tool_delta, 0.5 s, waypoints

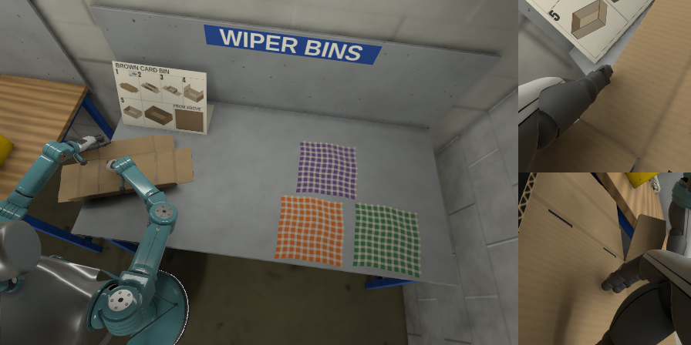R -559 1141 556, 6 97 25, -93 -3 36, 96, tips 15 -13 123, 21 96 126, 4 106 125. L -702 1143 655, 1 100 6, -24 6 -97, 0, tips 64 -96 80, 23 -81 105, 5 -84 111. Base. Camera 1978, 4 90 44, 100 -5 0

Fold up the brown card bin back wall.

R502497508503499499499t500501500i501498501m500500500 L503505490500500500500t500500500i501501499m500500500 B500499500
